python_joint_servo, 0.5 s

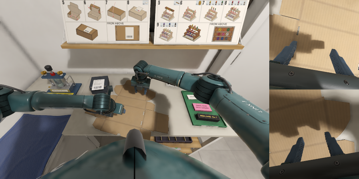R joints 73 9 -86 61 -113 80 -112, 569 -41 49, 13 -4 -99, -25 -97 1, 50. L joints 71 40 -101 119 -140 71 -104, 427 103 50, 43 -10 -90, -25 -97 -1, 80. Torso joints 455. Base. Head 0 46. Camera 110 0 544, 70 0 -72, 0 -100 0
right.servo_j([1.269, 0.156, -1.508, 1.068, -1.973, 1.393, -1.946])
right.gripper.move(0.050)
left.servo_j([1.245, 0.692, -1.755, 2.082, -2.444, 1.235, -1.811])
left.gripper.move(0.080)
torso.move(0.455)
base.move(0.000, 0.000, 0.000)
head.move(-0.001, 0.801)

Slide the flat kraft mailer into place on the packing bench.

right.servo_j([1.264, 0.112, -1.508, 0.932, -1.967, 1.347, -2.031])
left.servo_j([1.221, 0.681, -1.766, 2.048, -2.471, 1.207, -1.811])
head.move(-0.002, 0.801)
